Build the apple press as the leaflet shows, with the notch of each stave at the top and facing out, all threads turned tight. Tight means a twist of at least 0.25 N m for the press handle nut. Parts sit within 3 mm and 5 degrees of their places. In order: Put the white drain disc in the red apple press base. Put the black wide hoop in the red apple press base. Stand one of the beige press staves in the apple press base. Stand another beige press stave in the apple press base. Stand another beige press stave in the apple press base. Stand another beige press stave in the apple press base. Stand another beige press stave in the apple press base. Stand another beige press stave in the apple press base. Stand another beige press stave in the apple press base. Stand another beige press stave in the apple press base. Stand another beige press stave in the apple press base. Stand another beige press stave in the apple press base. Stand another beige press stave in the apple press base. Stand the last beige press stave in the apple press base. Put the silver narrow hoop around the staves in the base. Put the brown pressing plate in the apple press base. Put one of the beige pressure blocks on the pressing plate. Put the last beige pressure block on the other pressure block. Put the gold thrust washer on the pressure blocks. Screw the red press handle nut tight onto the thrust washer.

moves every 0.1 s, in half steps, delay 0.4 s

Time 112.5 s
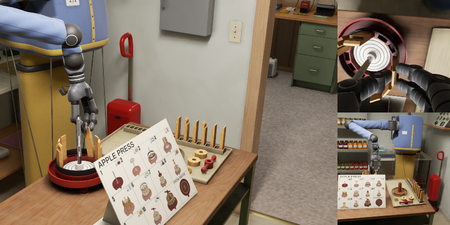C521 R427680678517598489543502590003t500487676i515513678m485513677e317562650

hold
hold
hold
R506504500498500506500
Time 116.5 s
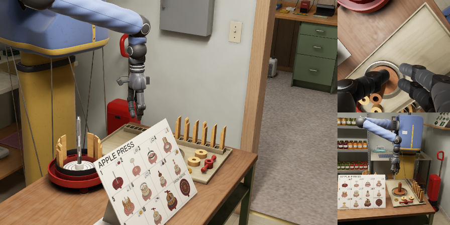C521 R477678712503600493460508591015t500481676i515518678m485518678e398550657

R596508585500452500500e598506567
R586514576501458498500
R566526556501468498500
R539528534501480498500
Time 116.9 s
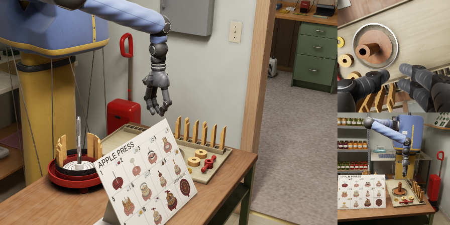C521 R498680730504600496428506569015t500481676i515518678m485518678e421551668

R516516516
hold
hold
R497498503500500500500
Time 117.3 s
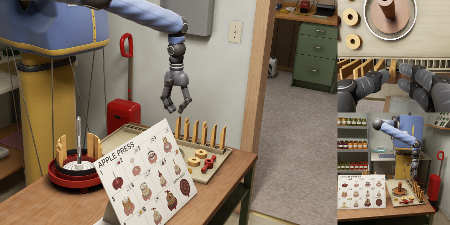C521 R515684745504600497410505544015t500481676i515518678m485518678e439553681

R499506504
R498522506
R498530506
R499528504
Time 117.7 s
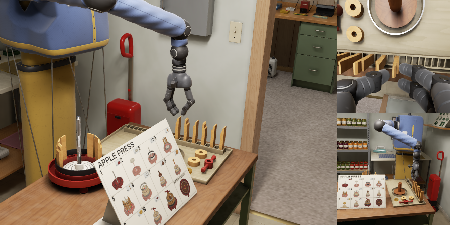C521 R518686746505600498409505541015t500481676i515518678m485518678e441554683

R501520503
R499514502
R499504502500502500500
hold
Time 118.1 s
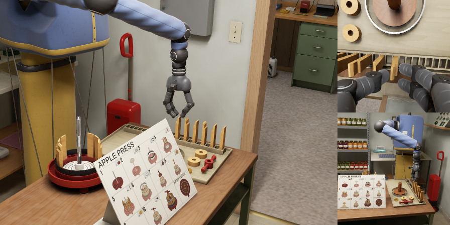C521 R517690747505600498409505541015t500481676i515518678m485518678e441557683

R501498504
hold
hold
hold
